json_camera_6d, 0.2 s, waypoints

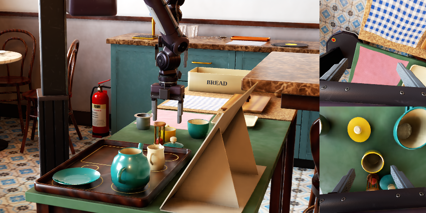R 26 42 1876, -2 97 23, 95 9 -31, 80. L 49 -184 2301, -2 97 23, 99 5 -12, 110. Base. Camera 557, 1 -97 -23
{"right": {"position": [0.026, 0.042, 1.876], "rotation": [0.326, -0.212, 0.921, 0.945, 0.094, -0.313], "gripper": 0.080}, "left": {"position": [0.049, -0.184, 2.301], "rotation": [0.123, -0.227, 0.966, 0.992, 0.046, -0.115], "gripper": 0.110}, "base": [0.000, 0.000, 0.000]}

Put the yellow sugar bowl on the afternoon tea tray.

{"right": {"position": [0.028, 0.044, 1.882], "rotation": [0.325, -0.215, 0.921, 0.946, 0.093, -0.312], "gripper": 0.080}, "left": {"position": [0.049, -0.184, 2.300], "rotation": [0.123, -0.227, 0.966, 0.992, 0.045, -0.116], "gripper": 0.110}, "base": [0.000, 0.000, 0.000]}
